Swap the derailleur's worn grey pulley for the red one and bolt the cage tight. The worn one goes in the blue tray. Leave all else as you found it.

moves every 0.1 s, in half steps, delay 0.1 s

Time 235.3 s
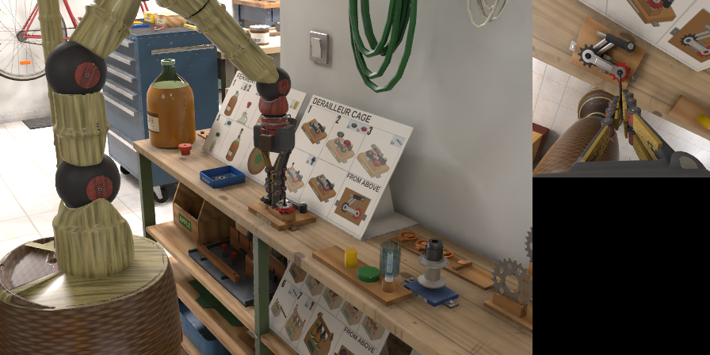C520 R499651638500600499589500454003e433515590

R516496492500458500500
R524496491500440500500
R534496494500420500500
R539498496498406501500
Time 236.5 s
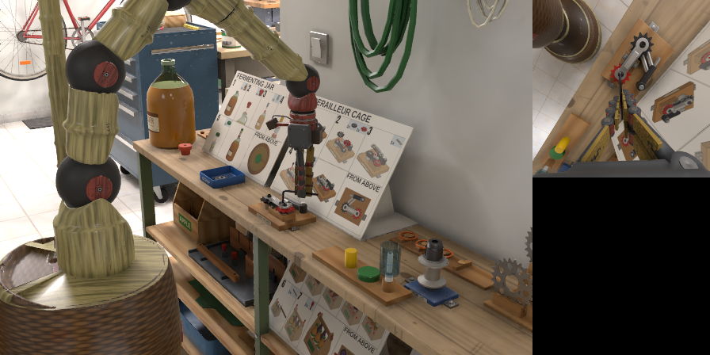C520 R517651647500600499516501599003e446521599

R490496547502390499500
R483496545500388500500
R472496540500388500500
R466498534501390502500
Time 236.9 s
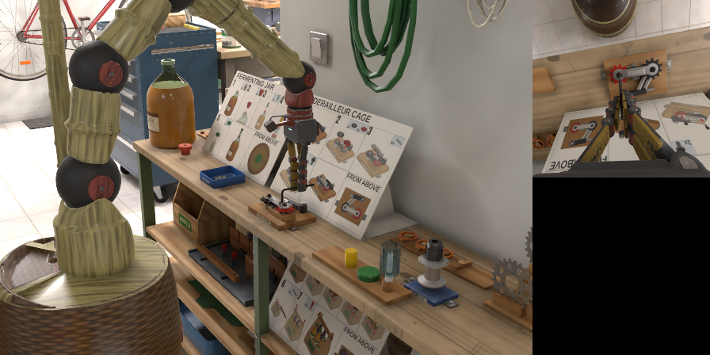C520 R514651657501600500442501582003e445522603

R459496528501390502500
R455496521501390502500
R449496512500388500500
R448496504500388500500
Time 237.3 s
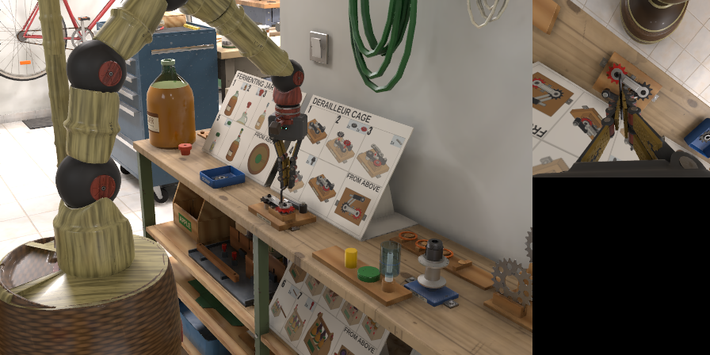C520 R505651662500600501402500519003e441521603

R447496494498390501500
R450496487499390503500
R453498477499390503500
R458496469501390502500
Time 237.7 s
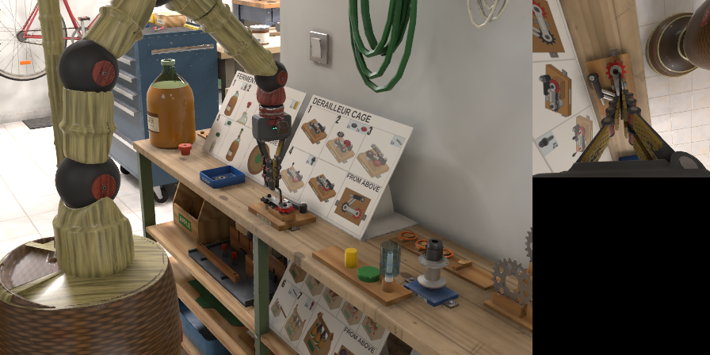C520 R495651660500600500416500445003e436518601

R465496462500392500500
R472496459498396501500
R482496462498410501500
R490498467498426501500
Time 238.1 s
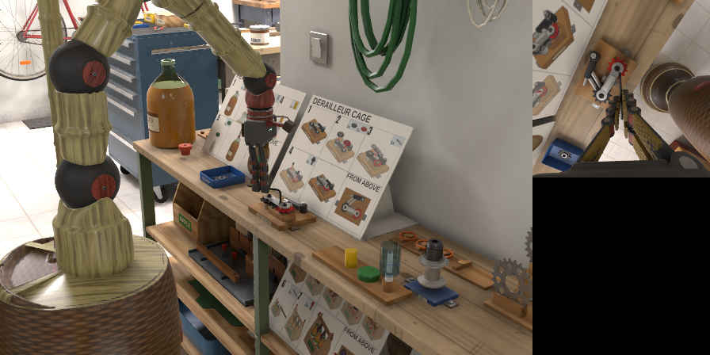C520 R490651652500600500472500404003e431516596

R495496476500446500500
R497498482498462501500
R498496490500480500500
hold
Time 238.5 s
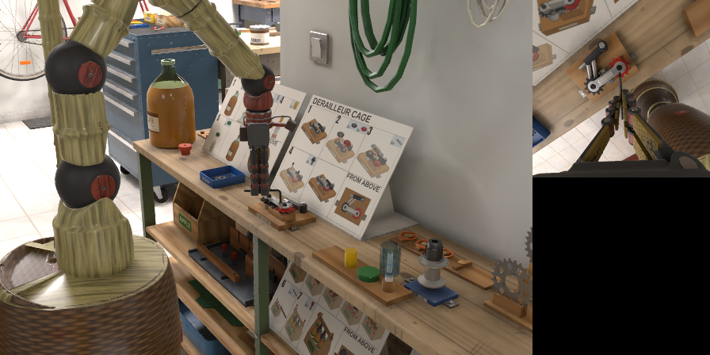C520 R489651649499600500501500400003e430515594

hold
R497496497500500500500
hold
R499496498
hold
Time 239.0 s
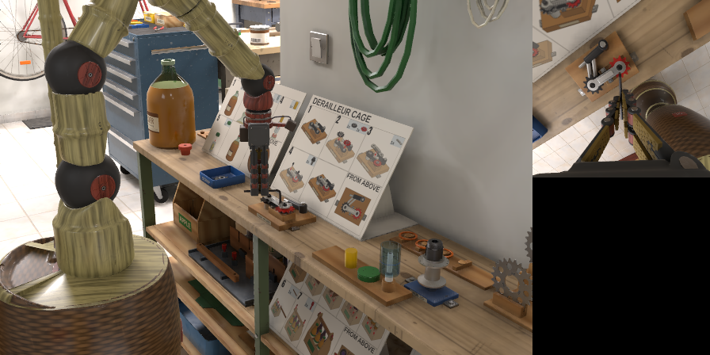C520 R489651649500600500501500400003e430515594

hold
hold
hold
R504498499
R508498499500502500500
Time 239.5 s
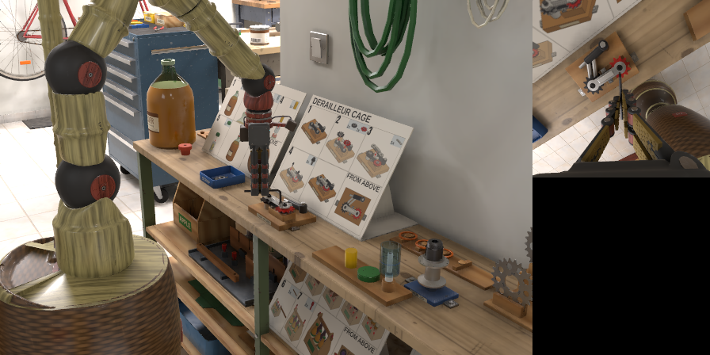C520 R490651649500600500501500400003e430515594

R511500500
R508500499500502500500
R506500498500502500500
R504498499
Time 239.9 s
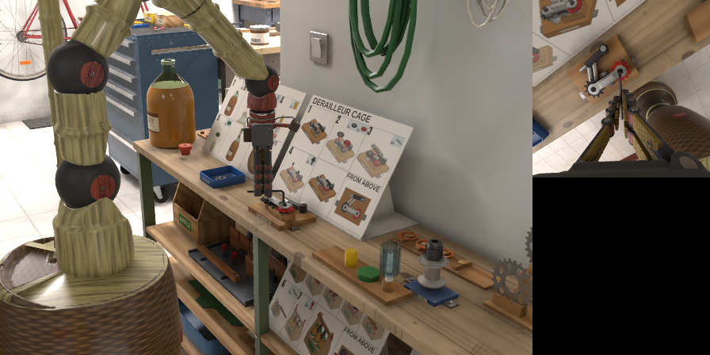C520 R492651649499600500500500400003e432516595

hold
R499498498
R499500498
hold
